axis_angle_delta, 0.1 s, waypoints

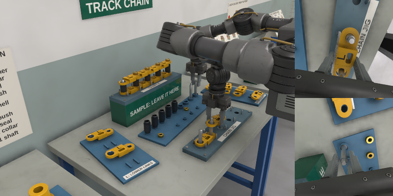R 672 -257 93, 0 -1 -100, -100 -5 0, 28. L 379 31 84, -1 0 -100, -100 -4 1, 50. Base. Camera -112 947 667, 64 -65 -42, -73 -68 -4

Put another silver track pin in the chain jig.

right position: -0.1 0.1 -0.1; rotation: 0.98 0.15 -0.13 0.5; gripper: 0.0
left position: -0.1 0.0 -4.7; rotation: 0.38 -0.42 0.82 0.4; gripper: 4.0
base: 0.0 0.0 0.0
